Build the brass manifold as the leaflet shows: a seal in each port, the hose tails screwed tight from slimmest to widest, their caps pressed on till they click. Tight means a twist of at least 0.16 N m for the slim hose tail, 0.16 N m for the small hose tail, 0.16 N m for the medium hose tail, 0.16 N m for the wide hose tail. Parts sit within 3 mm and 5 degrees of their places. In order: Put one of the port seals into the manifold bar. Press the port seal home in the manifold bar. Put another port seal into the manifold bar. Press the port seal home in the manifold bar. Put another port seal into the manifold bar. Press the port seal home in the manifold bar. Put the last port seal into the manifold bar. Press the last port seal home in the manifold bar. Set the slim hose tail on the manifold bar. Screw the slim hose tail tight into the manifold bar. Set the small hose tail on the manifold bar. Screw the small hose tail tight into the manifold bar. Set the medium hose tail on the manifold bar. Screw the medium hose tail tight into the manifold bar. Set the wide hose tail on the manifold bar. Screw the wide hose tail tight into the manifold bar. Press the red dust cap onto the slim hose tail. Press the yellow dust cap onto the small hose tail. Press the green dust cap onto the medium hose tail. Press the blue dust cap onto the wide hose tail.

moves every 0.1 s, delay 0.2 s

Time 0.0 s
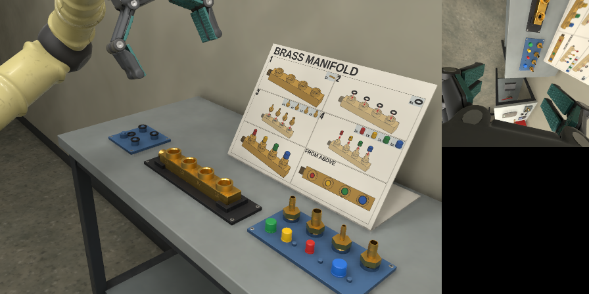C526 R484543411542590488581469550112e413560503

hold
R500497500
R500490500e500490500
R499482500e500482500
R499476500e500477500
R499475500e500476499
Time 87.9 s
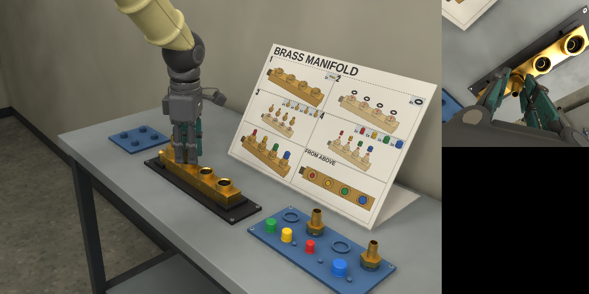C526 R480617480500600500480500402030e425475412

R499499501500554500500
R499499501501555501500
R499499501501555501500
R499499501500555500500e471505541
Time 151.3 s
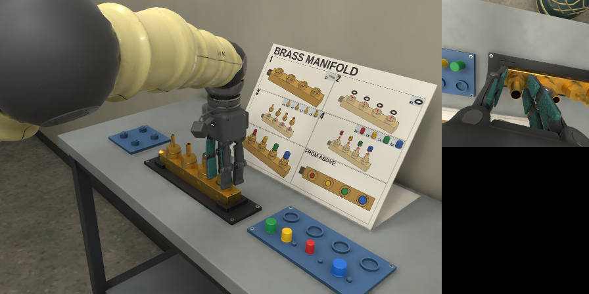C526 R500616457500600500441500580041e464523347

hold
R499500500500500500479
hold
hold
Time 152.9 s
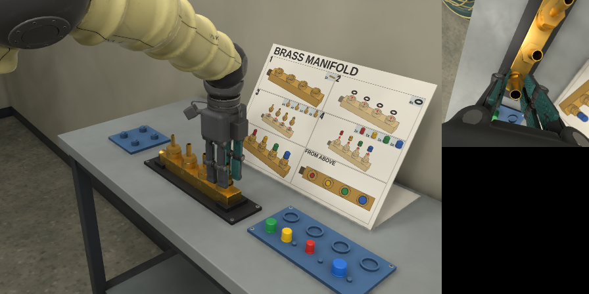C526 R500616457500600500573500568030e458509355

R500499500501554500500e483473524
R500499500501555501500
R500499500501555501500
R499499500500555501500e480473534
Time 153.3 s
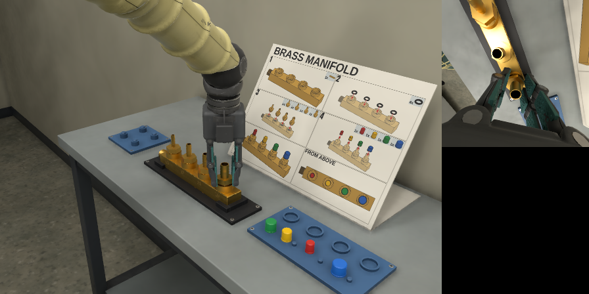C526 R500616457500600501600500492030e451497364

R499499500500555501500
R499499500500555501500
R499499500500554501500e478480539
R499499500500554501500
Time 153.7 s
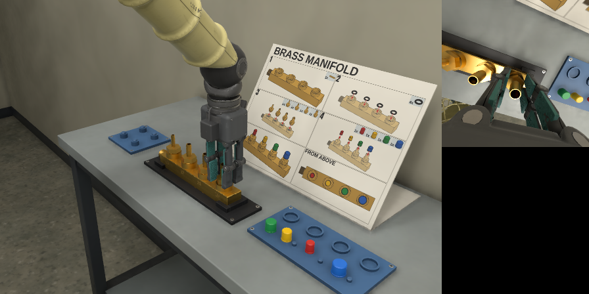C526 R500617457500600501561501421030e442486379

R499499500501554501500
R499499501501555501500e478487543
R499499501500554501500
R499499501500554501500e479492543
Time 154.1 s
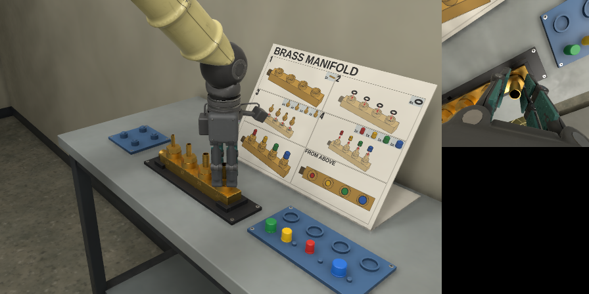C526 R500617457500600500482500402030e433478397

R499499501501554500500
R499499501501554500500
R499499501500554501500e480501544
R499499501500555501500
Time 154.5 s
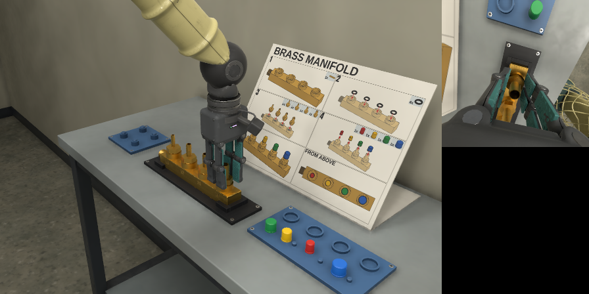C526 R500617457500600501416500446030e423474415

R499499501500555500500
R499500501500554500500
R499500501500554501500e483511543
R500500501501551501500
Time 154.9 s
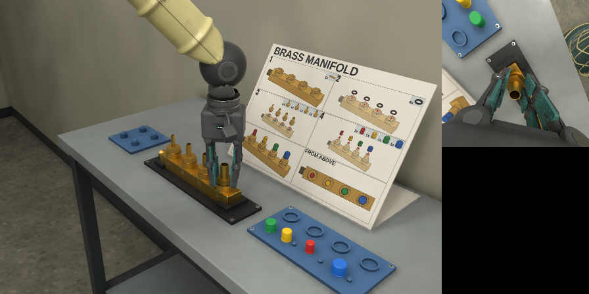C526 R500617457500600500401500516030e415476435

R500500501501540500500
R500500501500527500500
R500500501500514500500
hold
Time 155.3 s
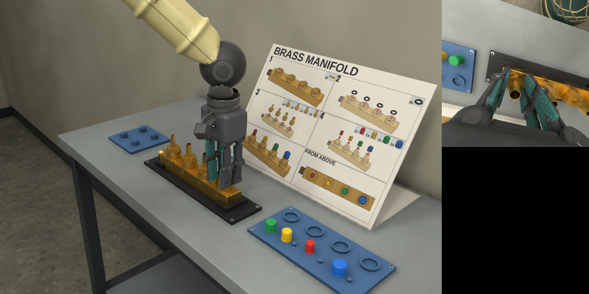C526 R500617457500600500437500578030e408481452

hold
R499500500500501500514
R499500500500501500511
hold
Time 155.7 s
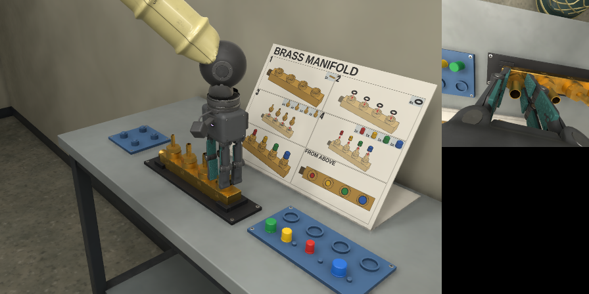C526 R500617457500600500446500584031e407482455

hold
R500500500
hold
hold
hold
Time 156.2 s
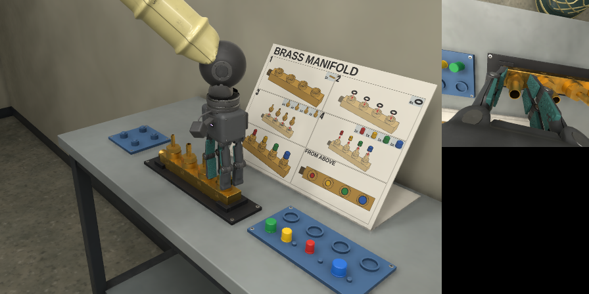C526 R500617457500600500447500585042e407482455

R499490500500498500500
R500480499500493499500
R505471494500480497500
R512470487499466495500
R522482477498457494500e515481448
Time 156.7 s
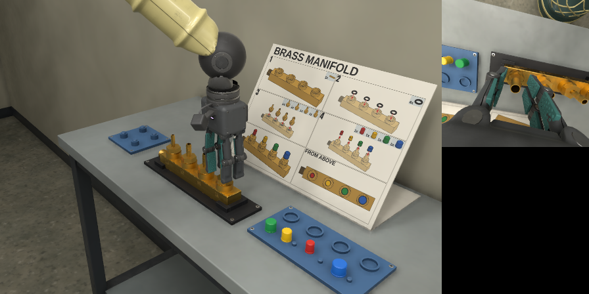C526 R500613457501600500443500582042e405480454

R529496470497453494500
R532506467496451494500
R532509467495451493500
R531508468494451492500
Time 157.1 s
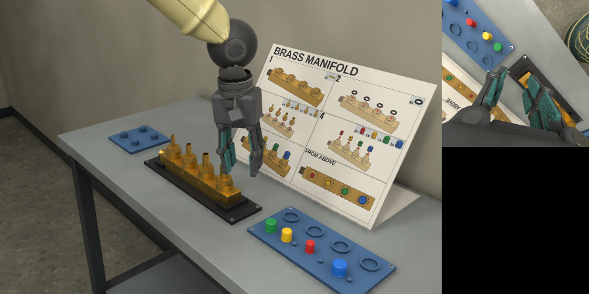C526 R511605446509600501404509526042e410473433

R532508467493452492500e530505441
R532509467491452492500e528509443
R531510468490452492500e525512446
R529509470489453491500e522513450
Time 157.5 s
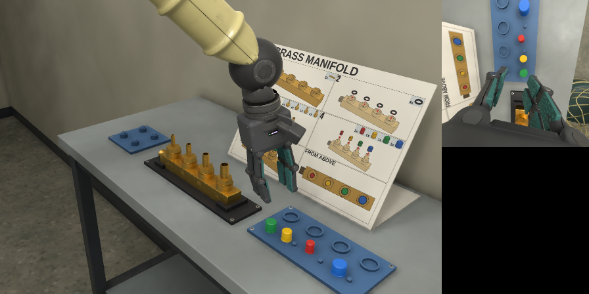C526 R525609432518598503413517454042e424473407

R526508473488453491500e519514453
R520509478487454492500e516514460
R515510484487457492500e512513467
R509509491489467493500e508509479
